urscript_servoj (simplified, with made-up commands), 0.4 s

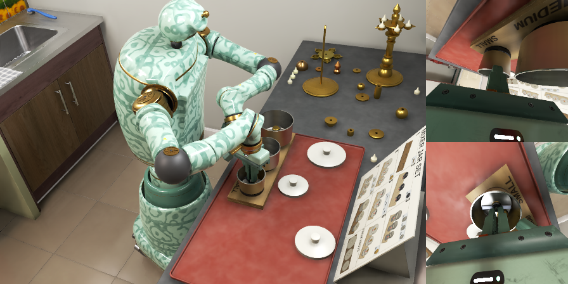R joints 119 63 -110 130 122 -98 35, 409 -263 77, 1 -1 -100, -86 50 -1, 7. L joints 86 -6 -86 109 66 -87 81, 381 -220 99, 34 -61 -72, 87 50 -1, 0. Torso joints 231. Base. Camera 627 -1250 1061, -25 73 -63, 96 25 -9
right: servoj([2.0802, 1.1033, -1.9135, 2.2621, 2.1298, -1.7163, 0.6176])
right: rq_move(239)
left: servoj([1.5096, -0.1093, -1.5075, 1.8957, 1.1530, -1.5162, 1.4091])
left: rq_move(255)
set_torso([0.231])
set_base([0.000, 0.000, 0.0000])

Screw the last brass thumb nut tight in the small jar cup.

right: servoj([2.1752, 1.0867, -2.0315, 2.2624, 2.1324, -1.6429, 1.2676])
right: rq_move(255)
left: servoj([1.5079, -0.1135, -1.5113, 1.8831, 1.1513, -1.5141, 1.4054])
set_base([0.000, 0.000, -0.0004])
